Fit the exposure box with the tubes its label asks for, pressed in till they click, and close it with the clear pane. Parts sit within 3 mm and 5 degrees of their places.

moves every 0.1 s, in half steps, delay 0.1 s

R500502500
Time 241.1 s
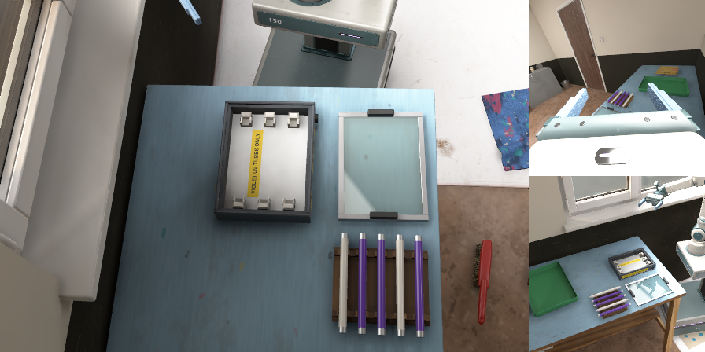C568 R462745432548508413413509452110e504707523

R506508487
R515516469
R528526446
R535530431
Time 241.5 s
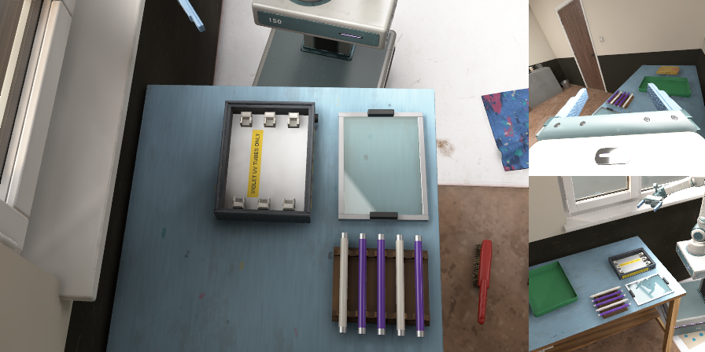C568 R465748425548508413413509452110e502706521

R543536419502502501500
R545540411504502501494
R547544410504502501500
R546544407504504501489
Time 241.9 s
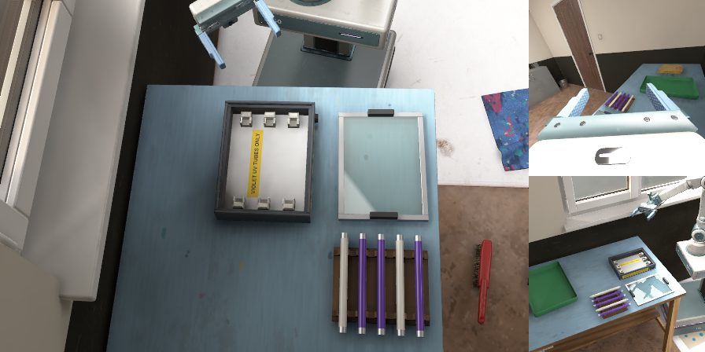C568 R474755407548510413412509453104e497707515

R546542407506506502500
R548542408508506502487
R546544407510506503500
R546544407510506503486
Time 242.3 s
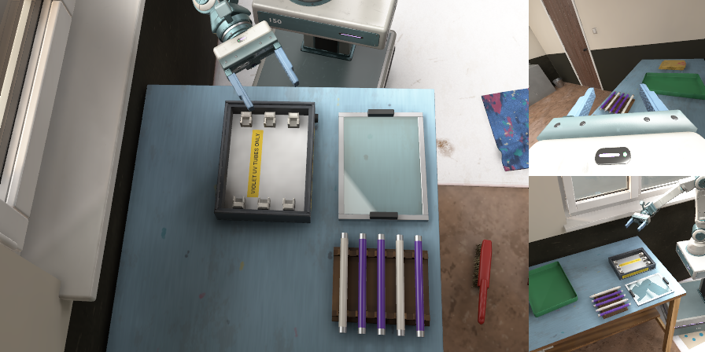C568 R483764388545515412411510456082e490708506

R546544407512506503500
R546544407513508504486
R544546407513510504500
R545548409515510504487
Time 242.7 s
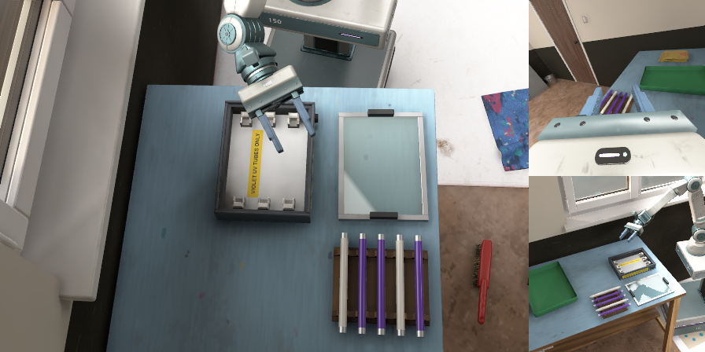C568 R493773368540524411408511462054e486712492

R543552410518510503500
R542554412518512503491
R542560412520514504500
R543564417522514504495
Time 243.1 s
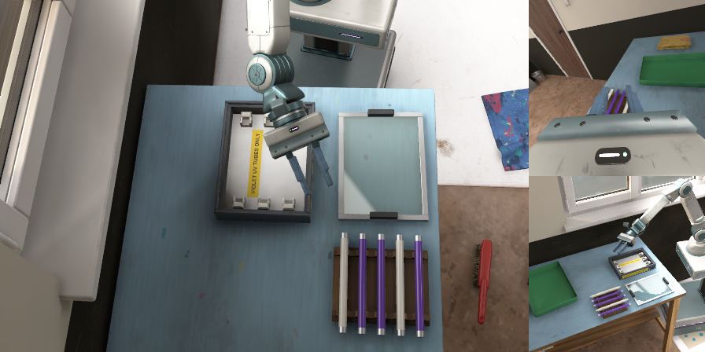C568 R502785349532537413405513471032e484719477

R538564426522512504500
R531560438520512504500
R526558445518512503500e453560438
R526568445522516504500e435580429
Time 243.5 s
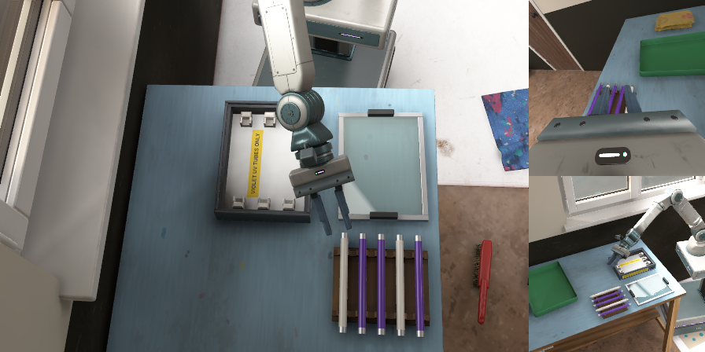C568 R510797335524550417403514481027e480730462

R525580443526518503500e457592421
R531594451529518502500e496588422
R532602461530518503500
R522596475529518502500
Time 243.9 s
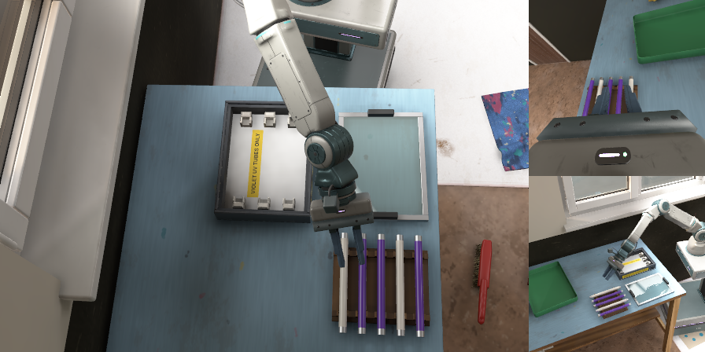C568 R516816325512567427401514496027e477749445

R517586486525516501500
R510568495516512501500
R506552500511508499500
R502532501506504500500
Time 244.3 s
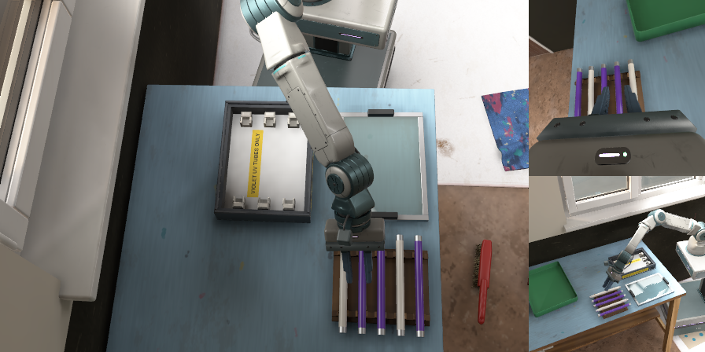C568 R518830323506576436401514507027e482759438

R500516500
R502506501
hold
hold
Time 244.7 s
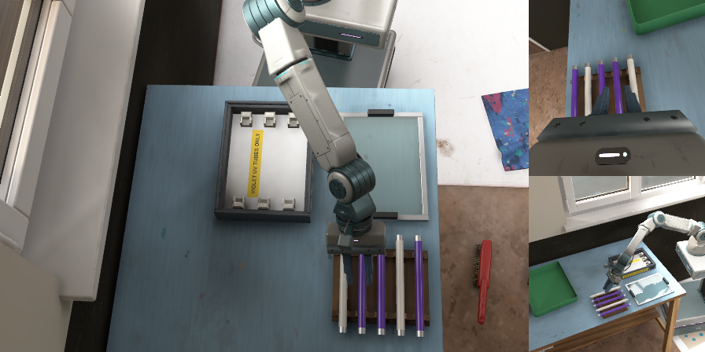C568 R519832323506577437401514508027e482760437

hold
R503524503500498500500
R508544507499496502500
R508552507
R508544502
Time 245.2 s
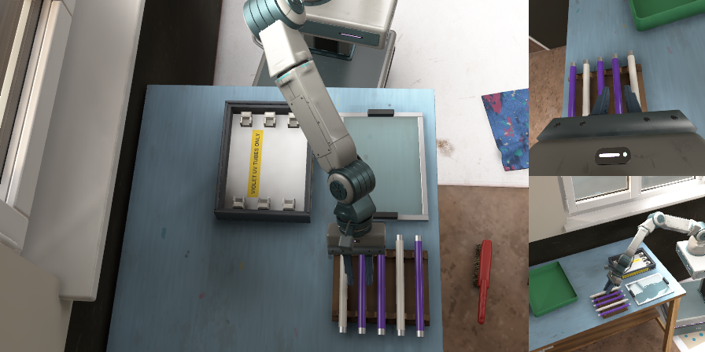C568 R520838324506577437401513506027e483762436

R502534501
R502526499
R502516501
R502510501
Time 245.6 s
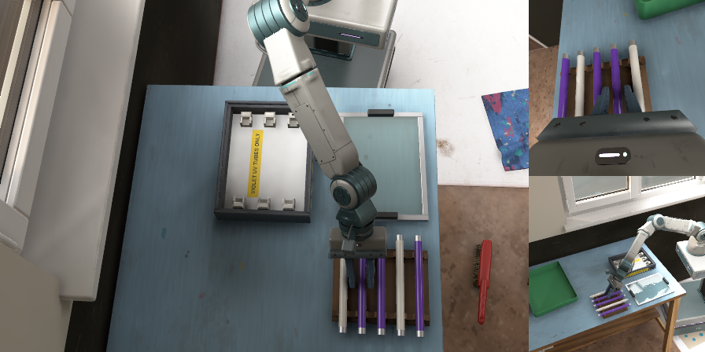C568 R520844324506577437401513506027e484764435

hold
hold
R500500500498500499473
hold
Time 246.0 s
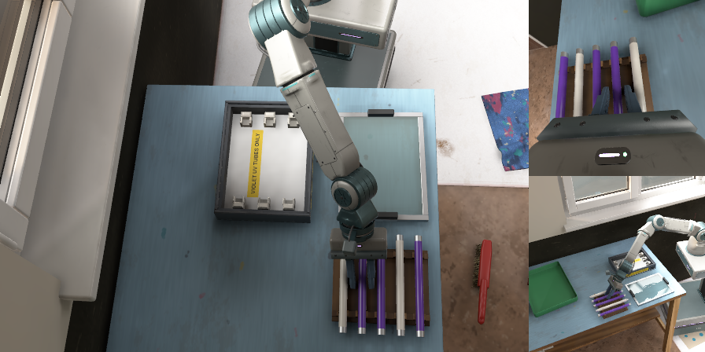C568 R521845324506577437401513506027e485764435

R500502500500500500500
hold
hold
hold
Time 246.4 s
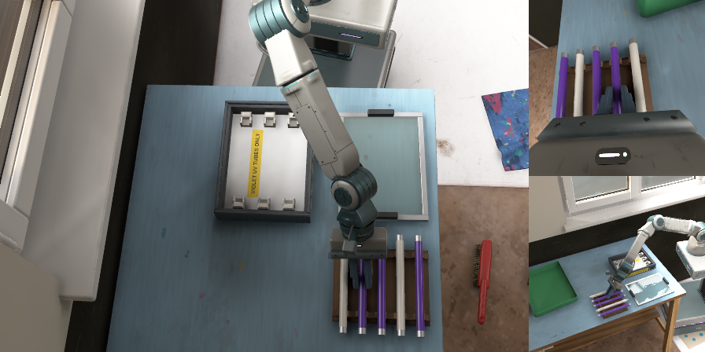C568 R521845324506577436401513506015e485764435

hold
hold
R499504502
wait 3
R500482500
R499458504
R492434514
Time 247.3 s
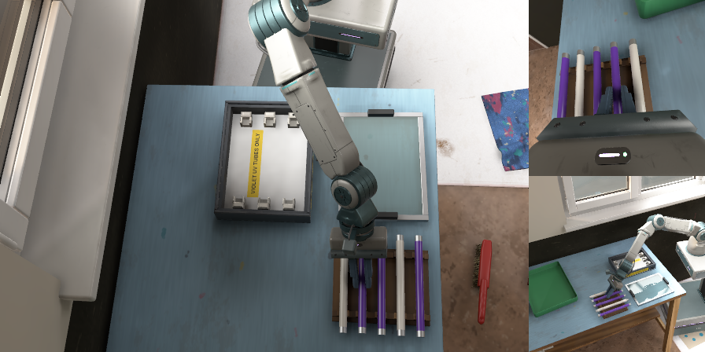C568 R520841324506577436401513506015e484762436

R485430531499500502500
R472440554501500504500
R463456577500500506500
R453472590500502506500
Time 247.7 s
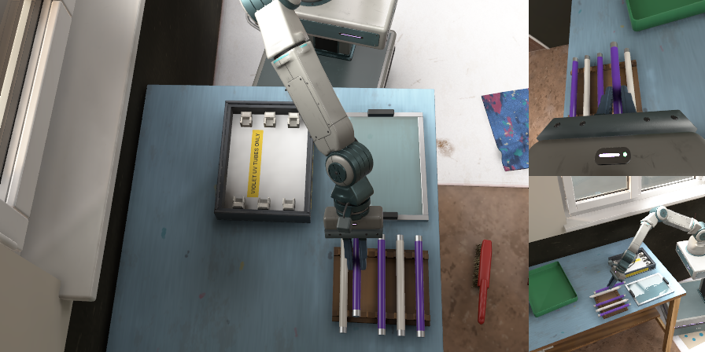C568 R515828334504577436401511506015e480748445

R451486596501502504500
R449496596503500505500
R451502596503500505500
R451504596501500504500
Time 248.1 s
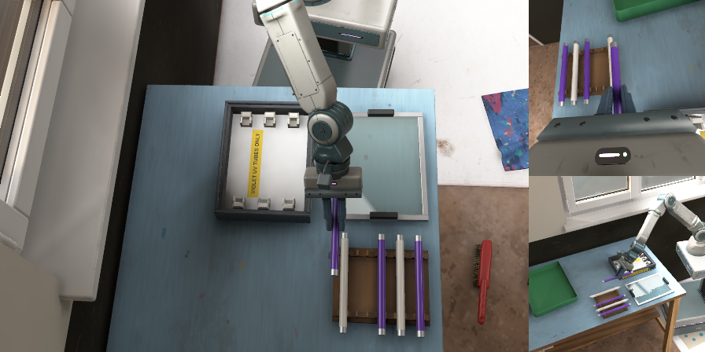C568 R505825355501577436401507507015e478732460

R451506596501502504500
R449506596502502507500
R449508596
R451514596501500504500
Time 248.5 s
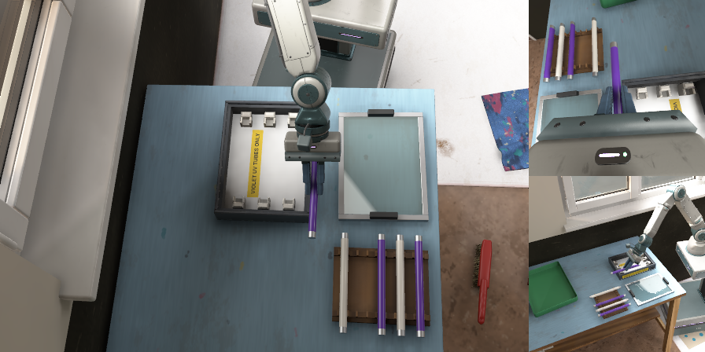C568 R495825375498577437400504508015e482721475

R452520594501500504500
R456526581503500505500
R464532565
R480536540501500502500
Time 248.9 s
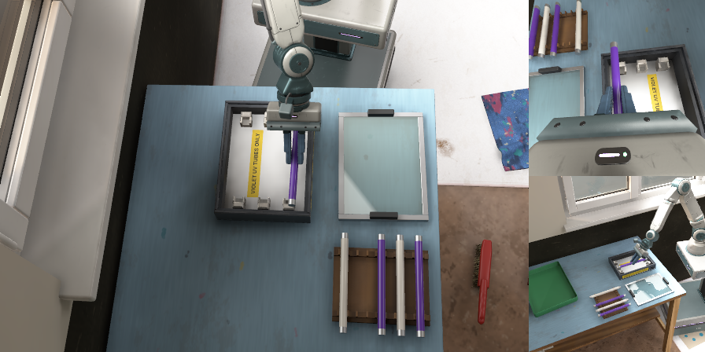C568 R486829392496578437400501508015e475718484

R491536518
R499526504
R500514500
R500506500
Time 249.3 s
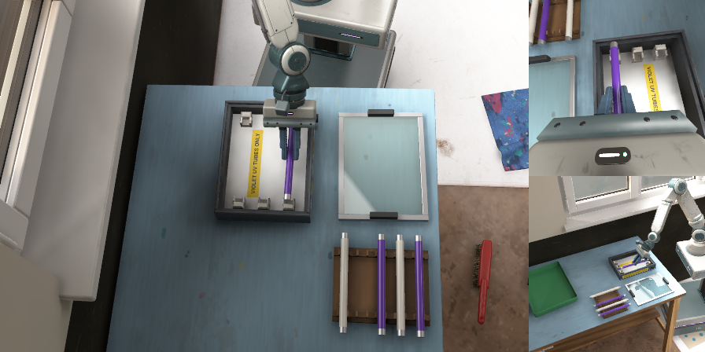C568 R485834394495578438400500508015e469721483

hold
R500504500
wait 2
R498516506496500501505
R498530508491498502500
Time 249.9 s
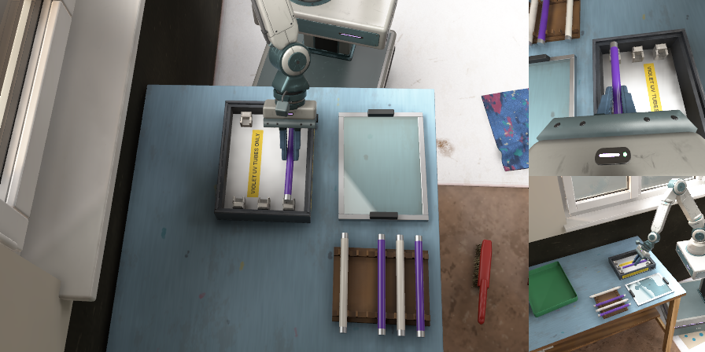C568 R485835394495578437400500508015e467722482

R498536506
R499534502
R502528501
R500524500
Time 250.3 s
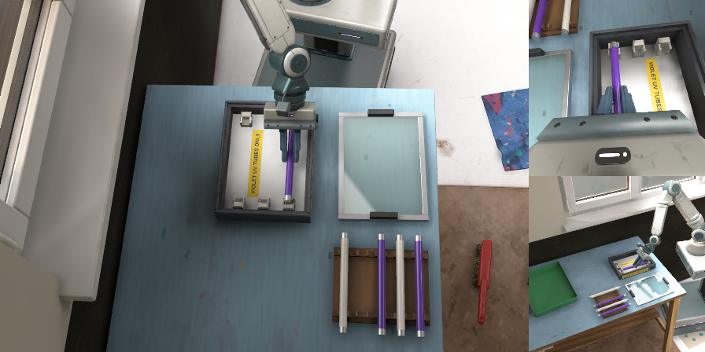C568 R485841395495575434400500507015e458728478

R498520499
R500518500
R500516500
R500520500
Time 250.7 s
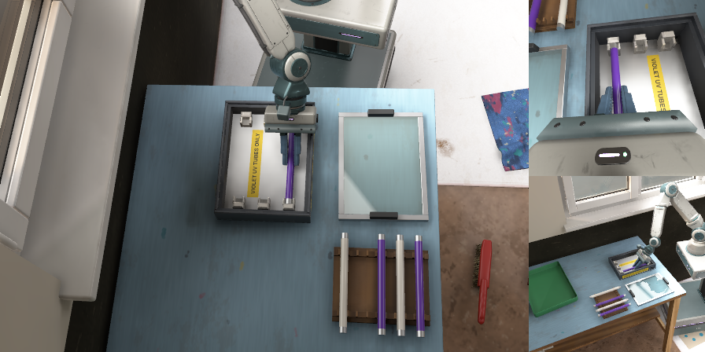C568 R485844395495575434400500507015e456730476

hold
hold
R499510502504500499490
R499502502
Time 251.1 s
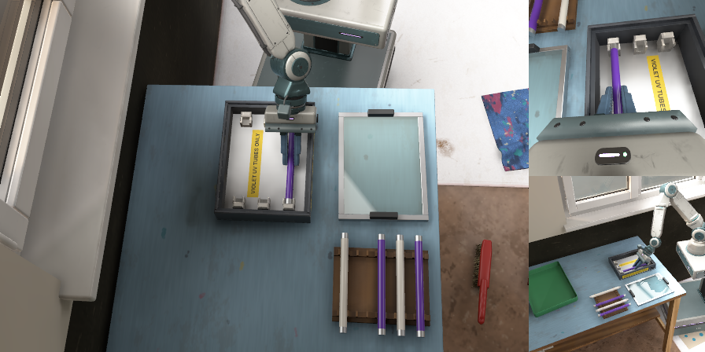C568 R485844395495574433400500507015e456731476

R499500502
R499500502502500499500
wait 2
R499502502
R499504502502500499511
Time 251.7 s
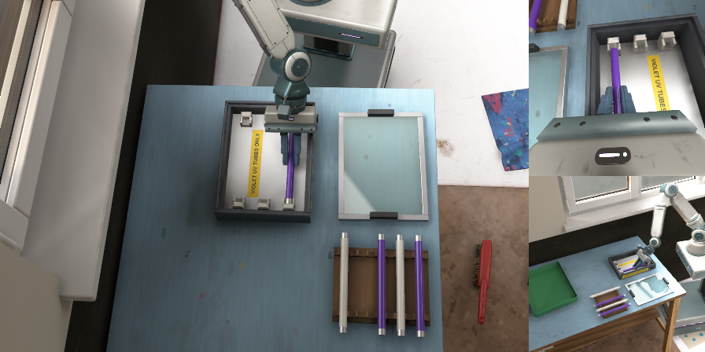C568 R485844395496575434400500507015e456730476

hold
hold
hold
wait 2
R500502500500500500500
